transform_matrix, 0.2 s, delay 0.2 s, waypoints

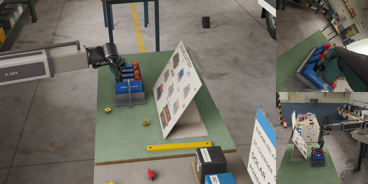R 716 -13 133, 21 -3 -98, 39 92 5, 12, tips 14 33 121, 24 58 122, 5 61 122, -8 29 64, -17 31 57. Base. Camera 160 -1337 949, 38 76 -54, 88 -47 -5
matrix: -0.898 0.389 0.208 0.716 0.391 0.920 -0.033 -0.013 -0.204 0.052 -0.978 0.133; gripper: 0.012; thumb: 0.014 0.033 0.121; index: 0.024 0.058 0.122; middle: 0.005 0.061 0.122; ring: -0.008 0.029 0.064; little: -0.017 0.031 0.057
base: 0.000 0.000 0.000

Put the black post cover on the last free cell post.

matrix: -0.898 0.388 0.208 0.715 0.389 0.920 -0.035 -0.013 -0.205 0.049 -0.978 0.125; gripper: 0.000; thumb: 0.018 0.054 0.113; index: 0.022 0.049 0.119; middle: 0.005 0.051 0.118; ring: -0.008 0.029 0.063; little: -0.016 0.031 0.058
